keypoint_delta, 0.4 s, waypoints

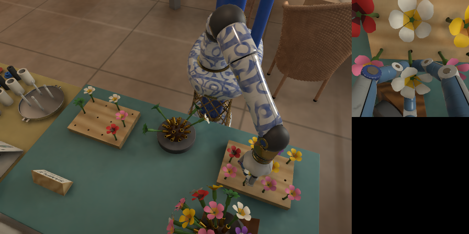R 246 751 295, 0 100 -1, 66 -1 -75, 8, tips 0 -11 144, 11 5 145, -12 5 145. Base. Camera 867, -1 81 59, 100 1 0

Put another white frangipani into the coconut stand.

R495411500487497514477502526t500504498i489497495m510496495 B500500500
